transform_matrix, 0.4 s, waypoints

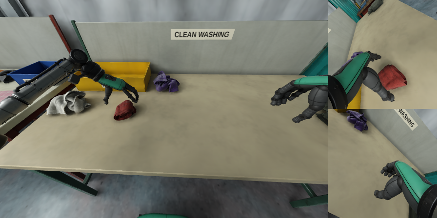R 440 -359 1001, 0 1 -100, 100 10 0, 59, tips 15 10 124, 21 84 126, 4 84 126, -12 85 122, -28 87 109. L 571 228 907, 0 -1 -100, -17 99 -1, 96, tips 15 23 117, 21 -113 121, 4 -117 119, -13 -118 115, -28 -115 95. Base. Head 3 32. Camera 176 4 1236, 73 4 -68, 5 -100 -1
right matrix: -0.097 0.995 -0.005 0.440 0.995 0.097 0.010 -0.359 0.010 -0.004 -1.000 1.001; gripper: 0.059; thumb: 0.015 0.010 0.124; index: 0.021 0.084 0.126; middle: 0.004 0.084 0.126; ring: -0.012 0.085 0.122; little: -0.028 0.087 0.109
left matrix: -0.986 -0.166 -0.002 0.571 -0.166 0.986 -0.007 0.228 0.003 -0.006 -1.000 0.907; gripper: 0.096; thumb: 0.015 0.023 0.117; index: 0.021 -0.113 0.121; middle: 0.004 -0.117 0.119; ring: -0.013 -0.118 0.115; little: -0.028 -0.115 0.095
base: 0.000 0.000 0.000
head: 0.050 0.550

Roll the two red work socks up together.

left matrix: -0.989 -0.145 -0.002 0.573 -0.145 0.989 -0.006 0.227 0.003 -0.006 -1.000 0.888; index: 0.021 -0.116 0.118; middle: 0.004 -0.116 0.119
